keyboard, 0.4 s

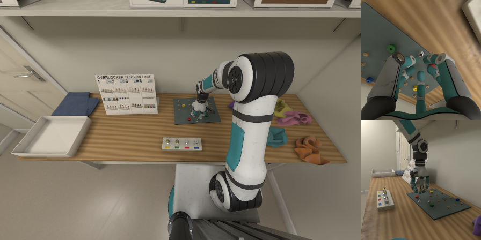R 131 695 523, 0 100 0, -98 0 19, 28, tips 0 -22 146, 21 -7 147, 13 19 147, -13 18 146, -22 -7 147. Camera 782, 0 82 57, 100 0 0

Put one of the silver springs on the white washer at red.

> f9
